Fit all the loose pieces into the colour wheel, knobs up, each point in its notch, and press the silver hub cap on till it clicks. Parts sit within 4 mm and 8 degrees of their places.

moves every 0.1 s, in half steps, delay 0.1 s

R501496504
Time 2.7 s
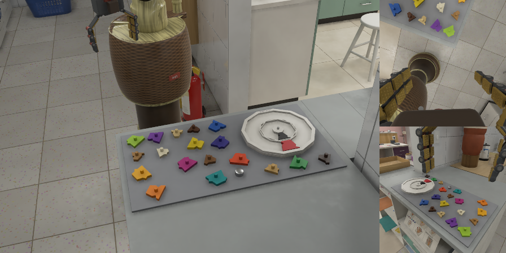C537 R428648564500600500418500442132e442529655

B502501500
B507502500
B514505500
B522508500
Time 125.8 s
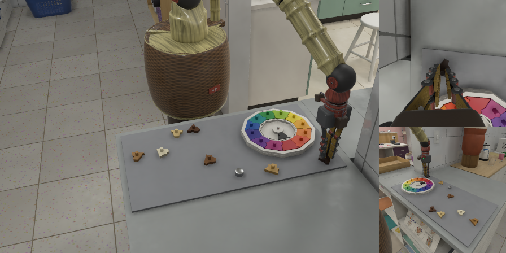C537 R599722499500600500407499464010e548594569

R493446505
R488430514500502500500
R479436527500506500500
R464460547502508502500
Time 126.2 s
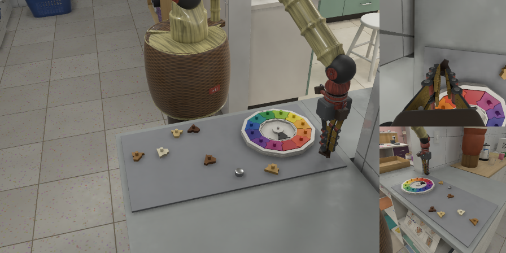C537 R599713500501600499407500465010e545586572

R448482567502510502500
R439492578502514500500
R434496587502516500500
R434496585500514502500
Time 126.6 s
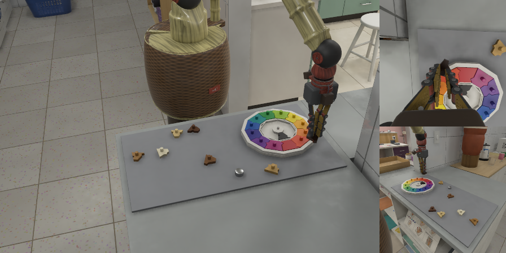C537 R589708513500600500404500472010e540573580

R443498574500512502500
R457502556502510502500
R472512534
R486520516502502500500
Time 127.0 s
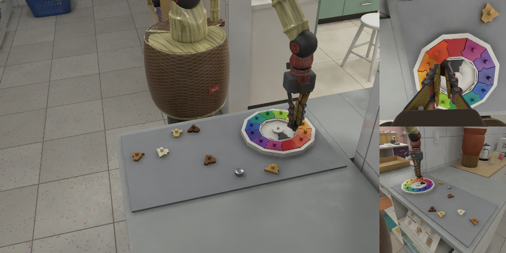C537 R577708529500600499402500481010e534564588

R493524507
R496520501
R496512501
hold
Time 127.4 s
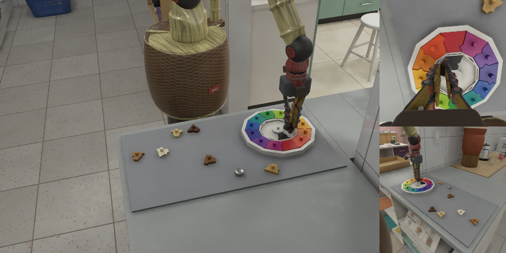C537 R576714530500600500402500482010e535566587

R498498502
hold
hold
hold
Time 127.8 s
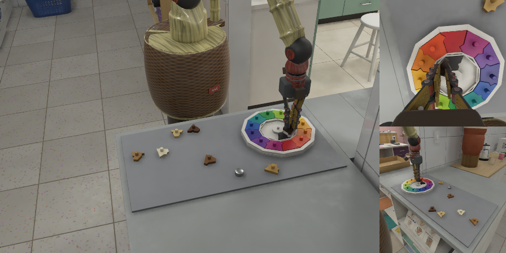C537 R576715531500600500402500482010e535566587

hold
R496500501
R496502501500498500500
R496506501
R498506500
